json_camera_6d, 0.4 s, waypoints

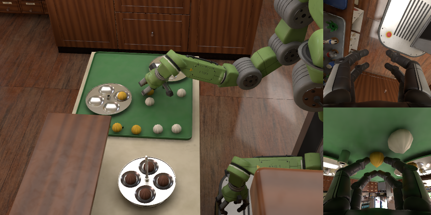R -57 -86 1550, -38 27 88, -75 46 -47, 30, tips 19 -23 146, 18 23 146, -18 6 146, -18 -6 146. L 272 391 1493, 0 71 71, 97 -15 16, 39, tips 18 27 147, 18 -27 147, -18 -27 147, -18 27 147. Base. Camera 1889, 1 -71 -71
{"right": {"position": [-0.057, -0.086, 1.550], "rotation": [0.536, 0.844, -0.027, -0.752, 0.463, -0.469], "gripper": 0.030, "thumb": [0.019, -0.023, 0.146], "index": [0.018, 0.023, 0.146], "middle": [-0.018, 0.006, 0.146], "ring": [-0.018, -0.006, 0.146]}, "left": {"position": [0.272, 0.391, 1.493], "rotation": [-0.224, -0.689, 0.689, 0.975, -0.155, 0.161], "gripper": 0.039, "thumb": [0.018, 0.027, 0.147], "index": [0.018, -0.027, 0.147], "middle": [-0.018, -0.027, 0.147], "ring": [-0.018, 0.027, 0.147]}, "base": [0.000, 0.000, 0.000]}

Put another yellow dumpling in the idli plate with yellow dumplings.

{"right": {"position": [-0.056, -0.093, 1.543], "rotation": [0.536, 0.844, -0.027, -0.752, 0.463, -0.469], "gripper": 0.013, "thumb": [0.019, -0.016, 0.145], "index": [0.018, 0.014, 0.144], "middle": [-0.018, -0.001, 0.143], "ring": [-0.018, 0.001, 0.143]}, "left": {"position": [0.272, 0.391, 1.493], "rotation": [-0.224, -0.690, 0.689, 0.975, -0.155, 0.161], "gripper": 0.039, "thumb": [0.018, 0.028, 0.147], "index": [0.018, -0.028, 0.147], "middle": [-0.018, -0.028, 0.147], "ring": [-0.018, 0.028, 0.147]}, "base": [0.000, 0.000, 0.000]}
